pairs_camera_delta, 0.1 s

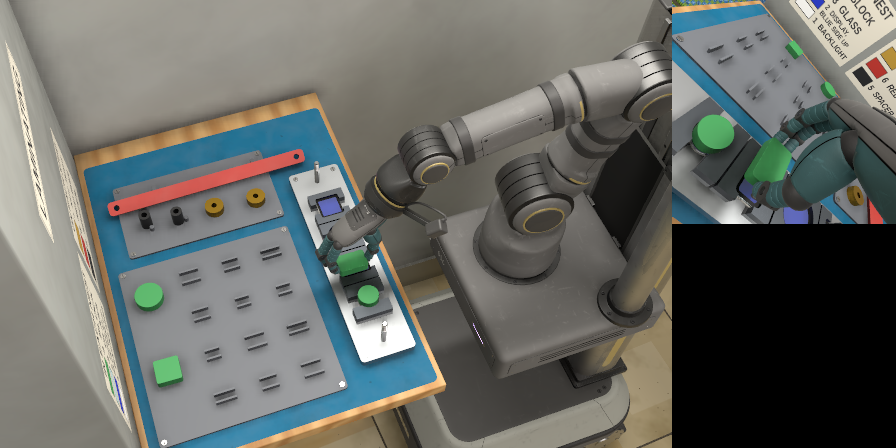R 23 52 1291, -1 56 83, -94 27 -19, 40, tips 13 13 104, 20 65 105, 6 65 105. Base. Camera 1980, 0 -55 -83

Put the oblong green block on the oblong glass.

position x=+6 y=-2 z=+8 rotation rx=+0.1 ry=+0.2 rz=-0.4 grip=-15 thumb thumb_x=+1 thumb_y=+11 thumb_z=-2 index index_x=-1 index_y=-6 index_z=-1 middle middle_x=+0 middle_y=-5 middle_z=-1 | base forward=+0 left=+0 turn_left=+0.0
